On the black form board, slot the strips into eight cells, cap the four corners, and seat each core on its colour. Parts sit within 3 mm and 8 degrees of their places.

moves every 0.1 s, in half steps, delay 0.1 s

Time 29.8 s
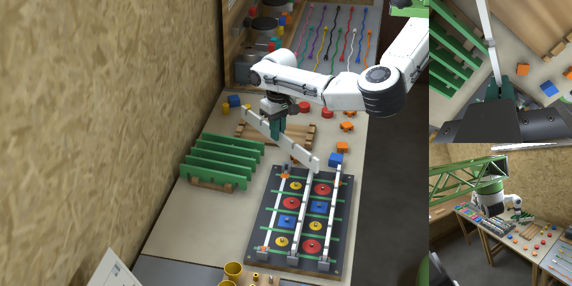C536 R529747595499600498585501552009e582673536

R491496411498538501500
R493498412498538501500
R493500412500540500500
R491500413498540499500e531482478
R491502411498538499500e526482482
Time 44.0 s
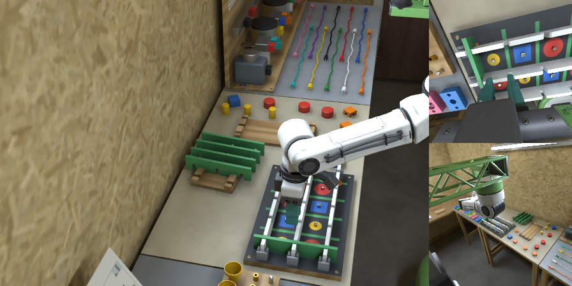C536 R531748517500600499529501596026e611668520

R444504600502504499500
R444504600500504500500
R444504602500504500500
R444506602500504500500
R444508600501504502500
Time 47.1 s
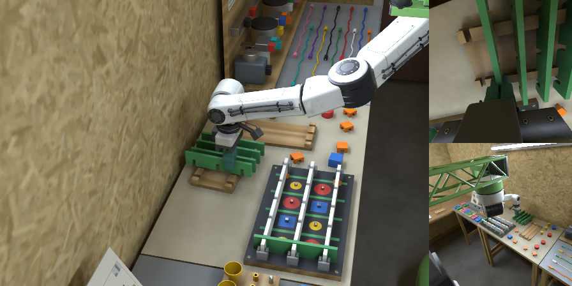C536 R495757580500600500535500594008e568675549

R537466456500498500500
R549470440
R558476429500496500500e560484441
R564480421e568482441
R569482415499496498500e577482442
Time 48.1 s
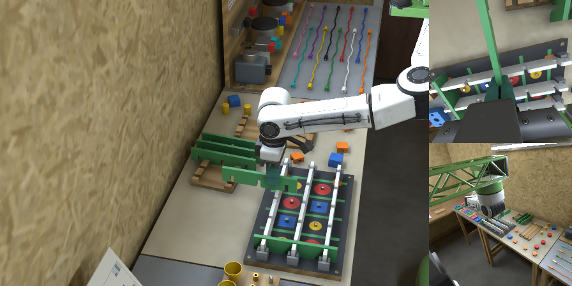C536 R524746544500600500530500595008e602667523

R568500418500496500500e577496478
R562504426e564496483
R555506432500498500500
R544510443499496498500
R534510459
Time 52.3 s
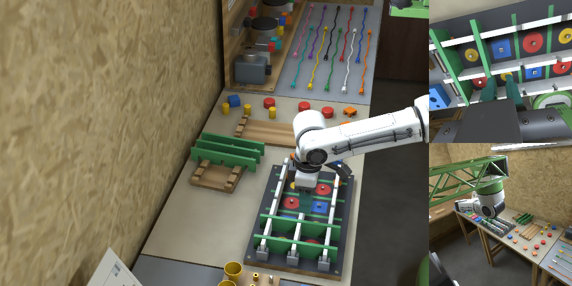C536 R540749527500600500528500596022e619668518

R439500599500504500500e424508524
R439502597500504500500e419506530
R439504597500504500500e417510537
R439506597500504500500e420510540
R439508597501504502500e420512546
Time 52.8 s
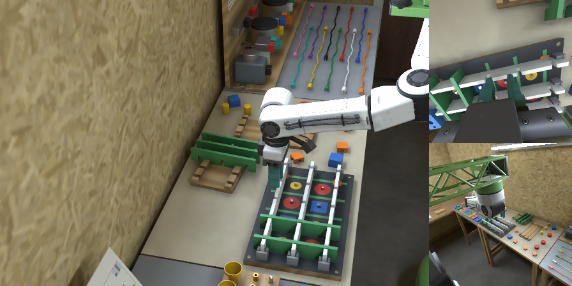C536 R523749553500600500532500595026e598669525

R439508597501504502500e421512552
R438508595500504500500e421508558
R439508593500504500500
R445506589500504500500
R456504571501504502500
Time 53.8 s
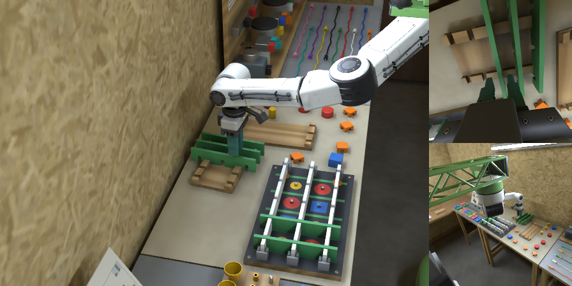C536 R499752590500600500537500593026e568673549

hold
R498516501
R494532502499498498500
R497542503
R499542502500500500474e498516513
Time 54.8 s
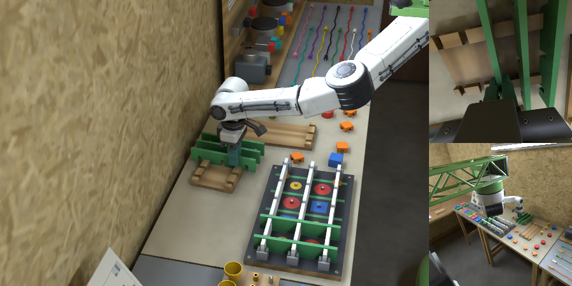C536 R498763590500600500536500593009e567678553

hold
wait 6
R502482499
R502466499
R507456494
R516454485500498500500
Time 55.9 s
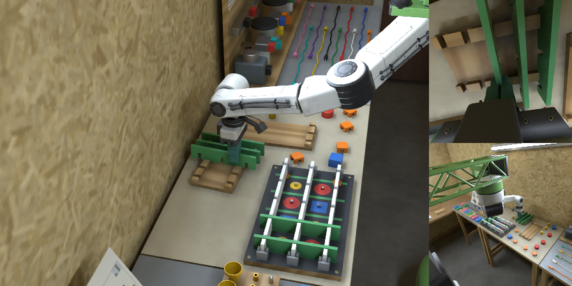C536 R499759590500600500536500593008e567677551

R534456465
R551462446500498500500e547476440
R565468429500496500500e565476431
R573474422500496500500e577480430
R578482419500496500500e585484434
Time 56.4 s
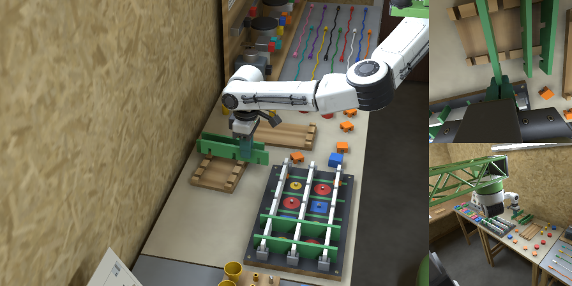C536 R509749579500600500534500594008e578671538

R580488418499496498500e589488441
R580492416501496498500e593488448
R578494417502496499500e595486454
R578496417500496500500
R580500418499494498500
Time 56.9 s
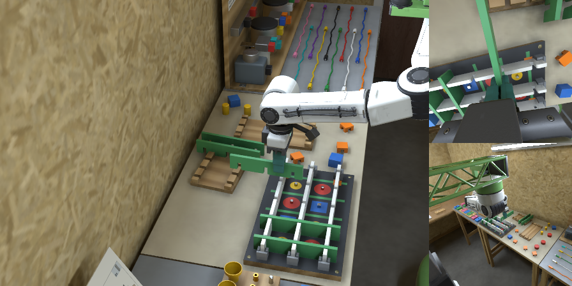C536 R530746557500600500531500595008e602667522

R575504420
R568506426500496500500
R554510443
R539512462500498500500e542496494
R519508480
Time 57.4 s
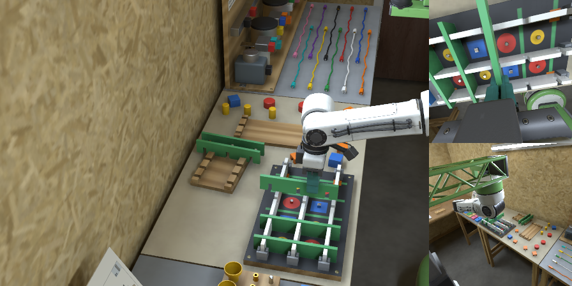C536 R549747537500600500527500596008e626666517

hold
hold
hold
hold
R500506500
R500514500
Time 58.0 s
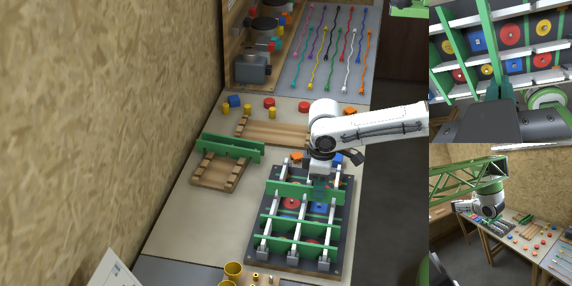C536 R551748535500600500527500596008e628666516

R500526500
R500532500
R500532500
R500528500
R501524502
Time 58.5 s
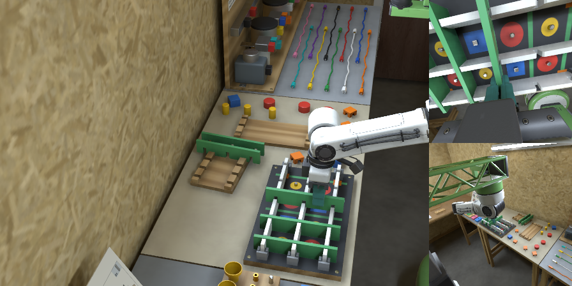C536 R551755534500600500527500596008e627670517

R501522502
R500520500
R500518500
R500510500
hold
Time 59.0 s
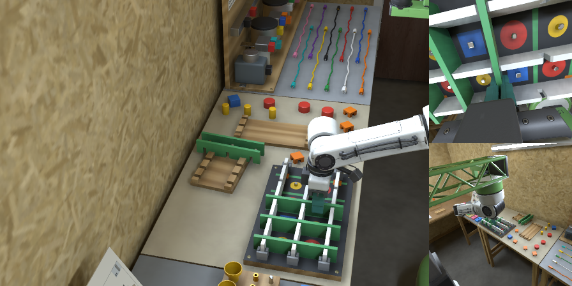C536 R551761535500600500527500596008e627674518

hold
R500500500500498500514
R500498500
hold
hold
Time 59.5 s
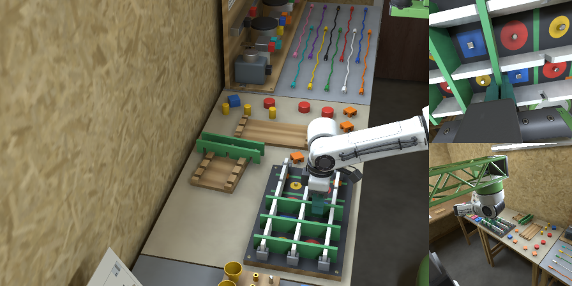C536 R551761535500600500526500597008e627674518

hold
hold
hold
hold
R500482500
R500466500
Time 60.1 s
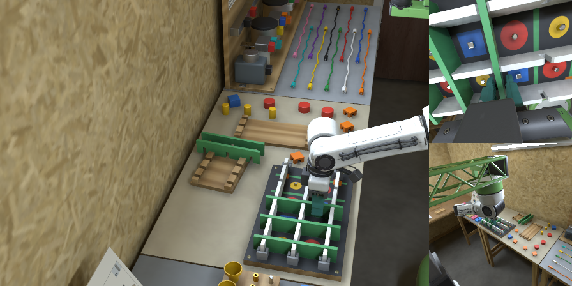C536 R551761535500600500526500597023e627674518

R501456502e500468492
R498456507e498470492
R485462521500502500500e482478497
R470472540500504500504
R457480558
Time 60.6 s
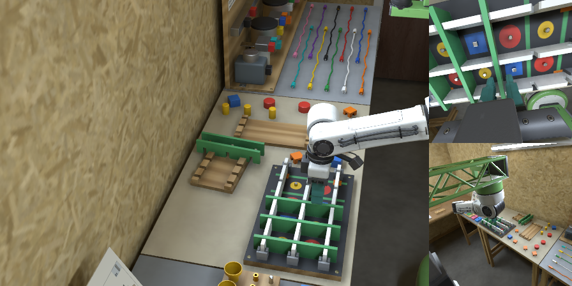C536 R550751536500600500526500596023e626668517

R448488571500504500500
R441494582500504500500
R435498590500504500500
R433500592500506500500e406506534
R433502592e405504540
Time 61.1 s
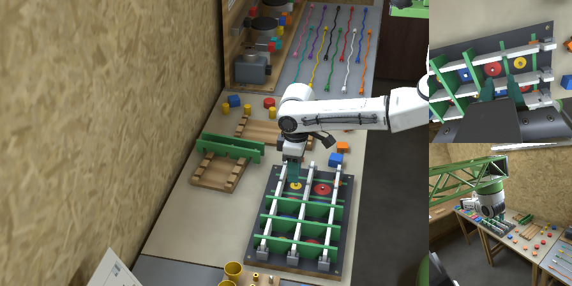C536 R535748556500600500530500595027e607669521

R433504592500504500500
R433508592500506500500
R433510592
R434508588501504502500
R441508582501504502500e429506562
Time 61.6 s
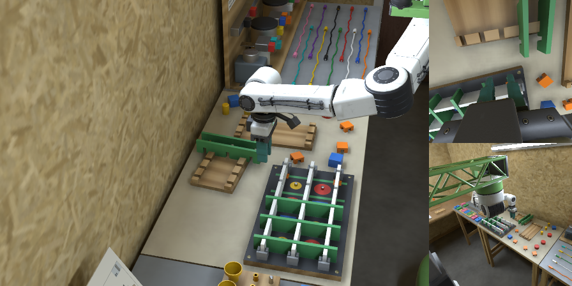C536 R517750581501600500534500594027e583672535

R447508574501504502500e438502560
R457506558
R469506544500502500500
R484502523
R494500508
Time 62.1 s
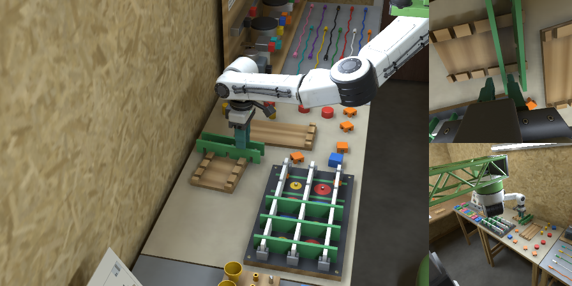C536 R504752598501600500537500593027e568674550

hold
hold
R497516503
R493532504501498502500
R495542504
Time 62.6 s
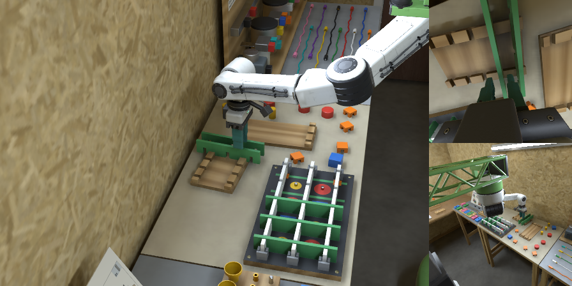C536 R503754600500600500537500593027e567675551

R498542501500498500474
R500532500
R500518500
R500506500
hold
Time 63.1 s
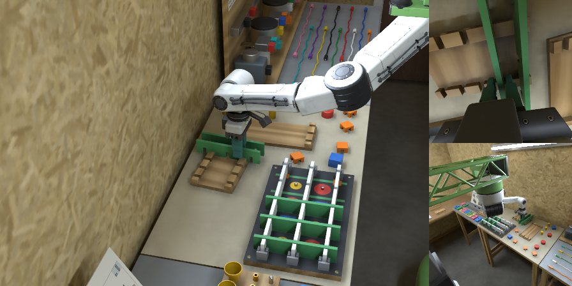C536 R502762600500600500536500593016e567680554

hold
hold
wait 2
R500482500
R502466499e497476488
R505458496
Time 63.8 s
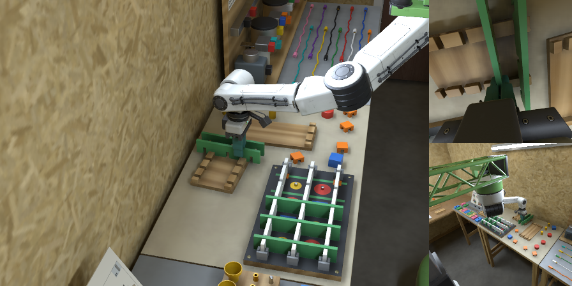C536 R502761600500600500536500593008e567680554

R513456488
R530458475
R546460459500498500500
R561468445500496500500
R573472435500496500500e566478433
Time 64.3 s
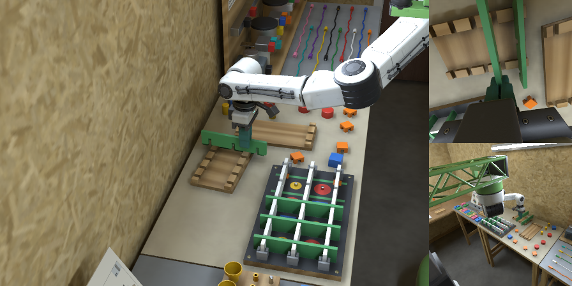C536 R508751595500600500535500594008e572673545

R579478429499496498500
R584484425499496498500
R586490425500496500500
R586494425500494500500e600484444
R584498425
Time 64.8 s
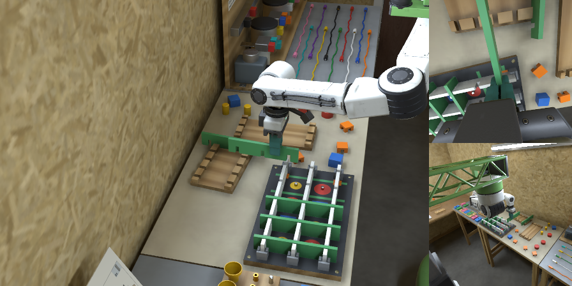C536 R529745576499600500532500595008e594670527

R583502426499496498500
R578504431499496498500
R570508440500496500500
R555510453500496500500e569494486
R540512465e546496493
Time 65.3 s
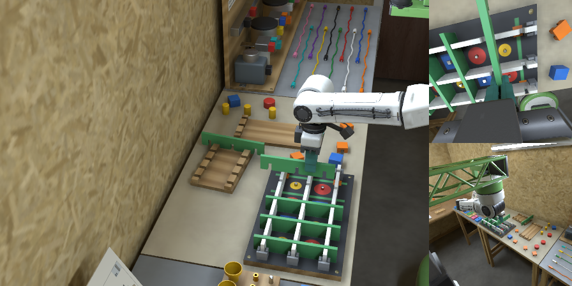C536 R550746557500600500528500596008e620667518

R521508479e522498498
Re510496497
hold
hold
R500506500
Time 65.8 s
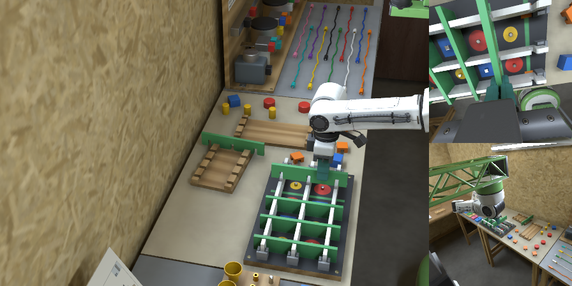C536 R556748552500600500527500596008e627666516

R500514500
R500526500
R500532500
R501532502
R501528502
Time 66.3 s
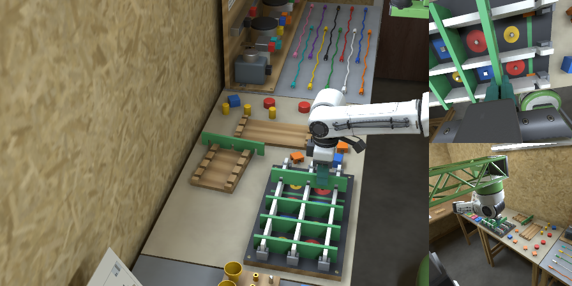C536 R556753552500600500527500596008e626669517

R500524500
R500522500
R500520500
R500516500
R500510500
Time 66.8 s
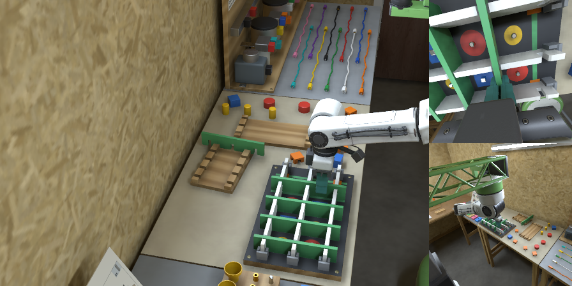C536 R556760552500600500527500596008e626674518

hold
hold
R500500500500500500514
hold
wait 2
R501498502
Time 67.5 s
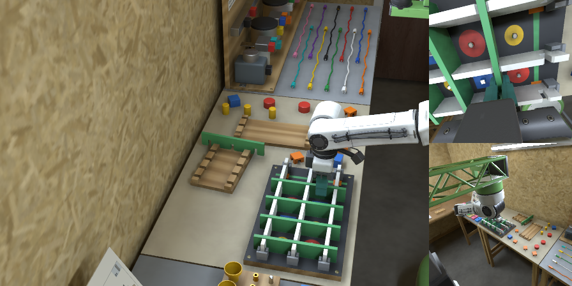C536 R556761552500600500527500596015e626674519

hold
hold
hold
R500482500
R500464500
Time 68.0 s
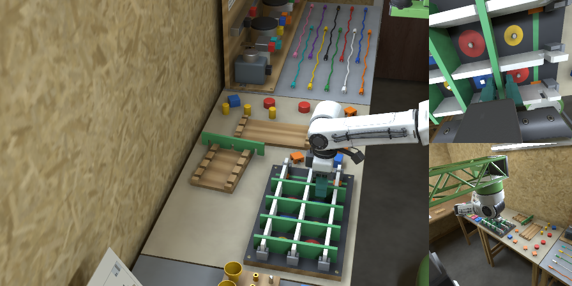C536 R556761553500600500527500596022e626674518

R498456501
R493456506
R478460525e470478498
R460468547500502500504e443488506
R441480569500504500500e417500516
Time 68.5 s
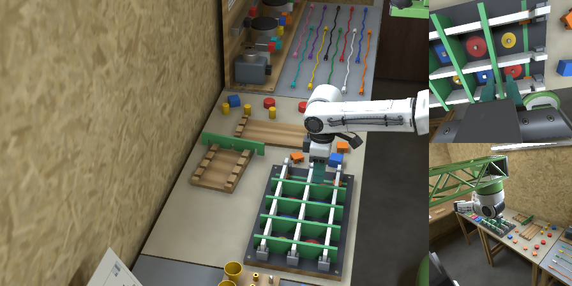C536 R553750556500600500527500596022e624669517

R432492582500506500500e402508527
R428500588500506500500
R426504588500504500500
R426508588500504500500
R425508586500506500500e404514557
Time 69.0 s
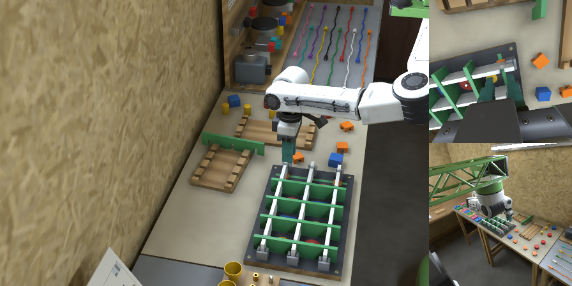C536 R534749578500600500531500595026e598671525

R425508586501506502500e410510562
R427508586501504502500e414510569
R427508586501504502500e419510574
R432508580501506502500e428508573
R446506564e445506562
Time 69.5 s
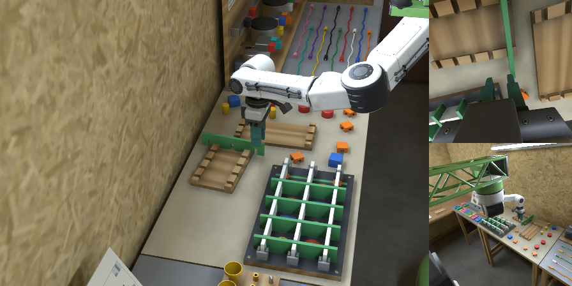C536 R514751601500600500536500593026e574674543

R463502544500502500500
R481500522
R494500508
hold
hold
R494516502
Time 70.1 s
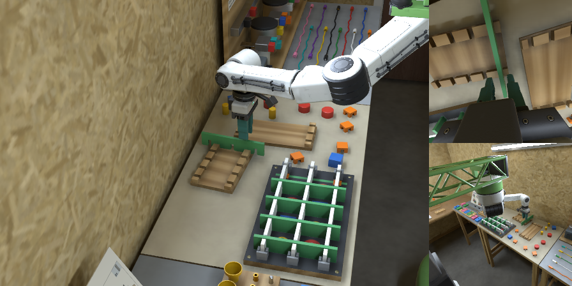C536 R507752609500600500537500593026e565675554

R491532505500498500500
R493542504
R498542501501498502474
R500532500
R500518500
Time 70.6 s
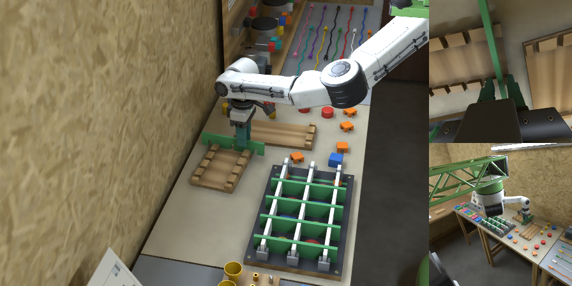C536 R506760610500600500536500593026e565680556

R500506500
hold
hold
hold
hold
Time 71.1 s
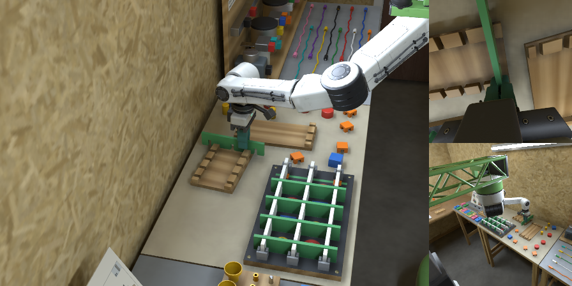C536 R506763610500600500536500593009e565682557

hold
R500484500
R502470499e496480493
R505464496e497476488
R512464492
R528466481
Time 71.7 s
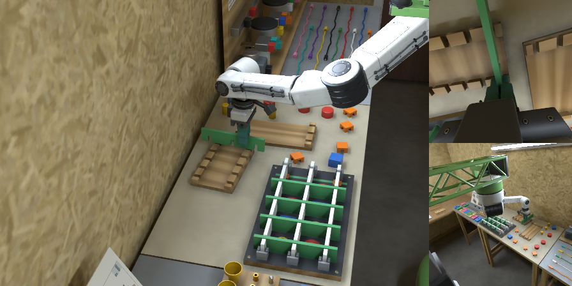C536 R506758610500600500536500593008e565678555

R543468469500498500500
R560474455499496498500
R572476448499496498500e556484436
R583480441500496500500e569482430
R588482437500496500500e580486431
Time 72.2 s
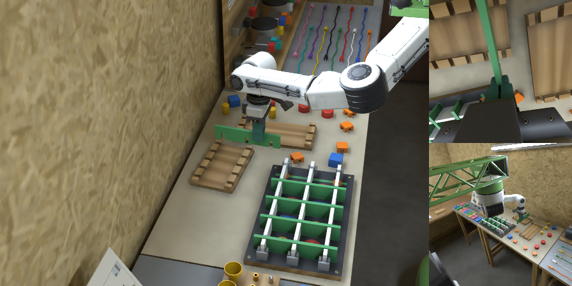C536 R519750600500600500534500594008e575675542

R591484434501494498500e591488432
R593488433e593486440
R592492436499496498500
R588494437500496500500
R579498442500496500500
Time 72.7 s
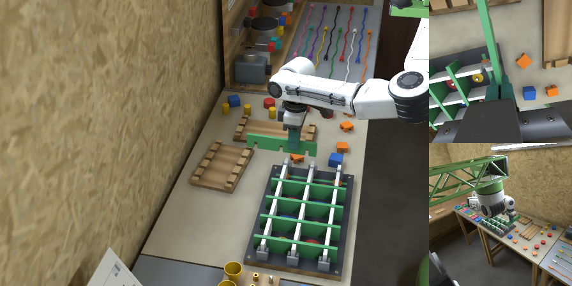C536 R543746583500600500530500595008e599671525

R571502450499496498500
R555508461e563490482
R541510469500498500500e549490488
R522508483
R507502496
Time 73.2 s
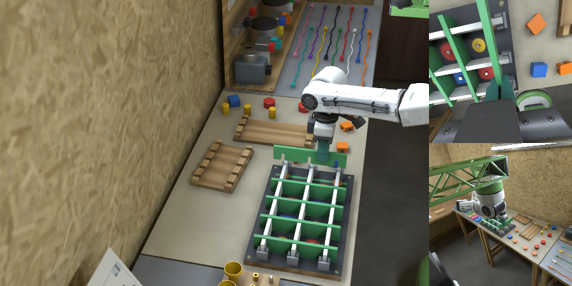C536 R560748571500600500527500596008e620668518

hold
hold
R500506500
R500514500
R500526500
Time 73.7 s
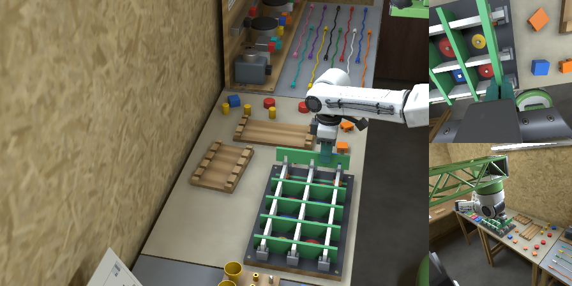C536 R561748570500600500527500596008e621669518

R500532500
R500532500
R502528499
R500524500
R500522500
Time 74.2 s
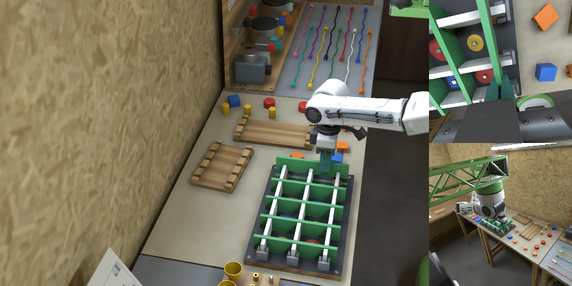C536 R561756570500600500527500596009e621673519

R500520500
R501516502
R500508500
R500502500
hold
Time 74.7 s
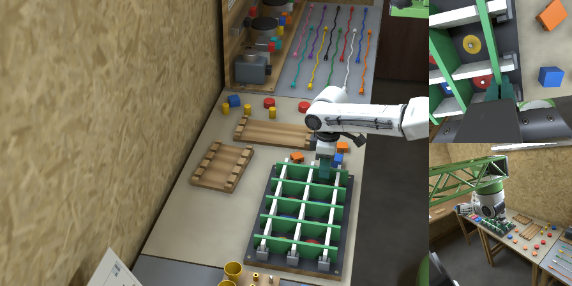C536 R561761570500600500527500596009e621676520

hold
R500500500500500500514
hold
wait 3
R500498500
hold
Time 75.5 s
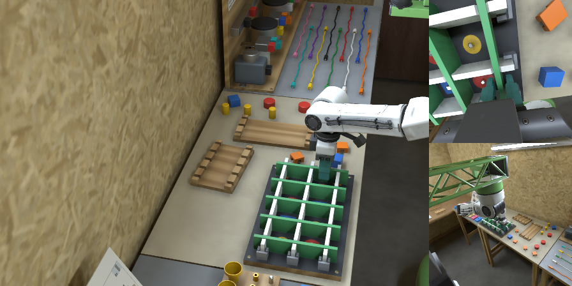C536 R561761570500600500527500596022e621676520

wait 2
R500482500
R500464500
R501456502500498500500
R500460506500496500500
R490468522500490500500
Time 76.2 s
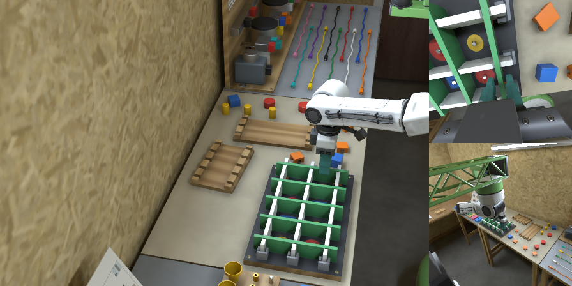C536 R561755570500600500526500597022e621673519

R482478539499482498528
R473490556500472500500e443518519
R467502566500468500500
R462512571500464500500
R462520571500464500500
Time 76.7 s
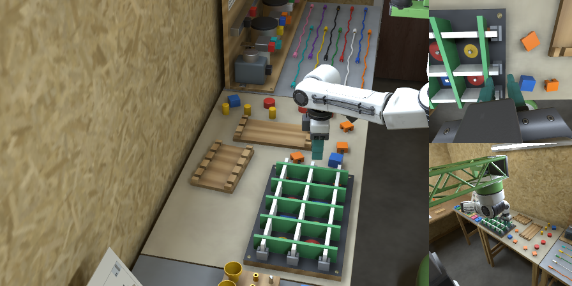C536 R555750582500600500507500600031e610676522

R466528568500466500500
R470532561500470500500
R477528548501476502500
R483522534501482502500
R490514517
